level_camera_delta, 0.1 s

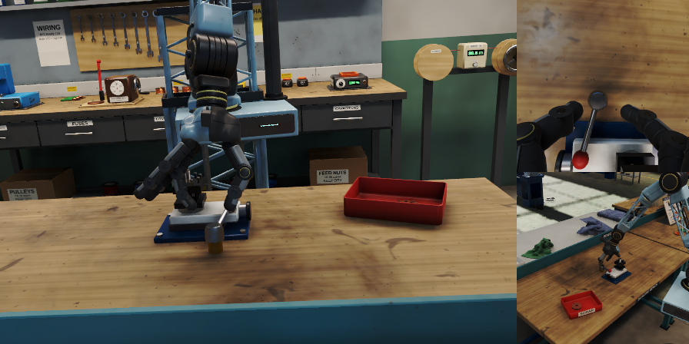R -112 311 862, -7 92 -39, -100 -5 4, 50, tips 0 -39 176, 30 124 158, 0 34 178, -30 123 158. Base. Camera 410, -2 29 96, 100 6 0

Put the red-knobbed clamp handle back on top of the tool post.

R506509487498500500503t500500501i500501500m500502500r500502498 B500500500
